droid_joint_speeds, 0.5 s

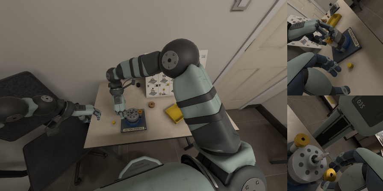R joints 130 -7 34 83 -6 -80 -134, 399 10 105, 1 0 -100, -99 12 -1, 28, tips 12 19 104, 20 59 105, 6 59 105, -8 34 55. L joints 144 53 36 123 28 -29 -93, 402 165 109, -1 0 -100, -18 98 0, 31, tips 13 -17 104, 20 -61 106, 5 -61 105, -8 -33 55. Torso joints 634. Base. Head -16 51. Camera 128 -19 561, 61 -18 -78, -28 -96 0

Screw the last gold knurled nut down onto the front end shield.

[0.00, 0.00, 0.00, 0.00, 0.00, 0.00, 0.00, 0.77, -0.001, 0.010, 0.000, -0.001, -0.011, 0.000, -0.001, -0.009, -0.001, 0.000, 0.000, 0.000, 0.00, 0.00, 0.00, 0.00, 0.00, 0.00, 0.00, 0.62, 0.000, 0.000, 0.000, 0.000, 0.000, 0.000, 0.000, 0.000, 0.000, 0.000, 0.000, 0.000, 0.000, 0.000, 0.000, 0.000, 0.00, 0.00]
